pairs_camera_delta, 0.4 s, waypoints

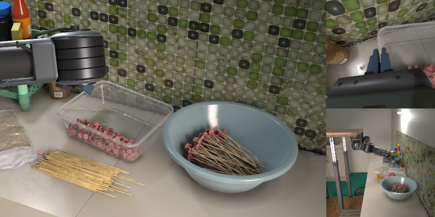R -228 -61 1391, 40 36 84, 85 21 -49, 8. Camera 794, 5 -85 -53

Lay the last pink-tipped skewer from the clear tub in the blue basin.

position x=-7 y=+14 z=-19 rotation rx=-0.4 ry=-2.9 rz=-2.3 grip=-3
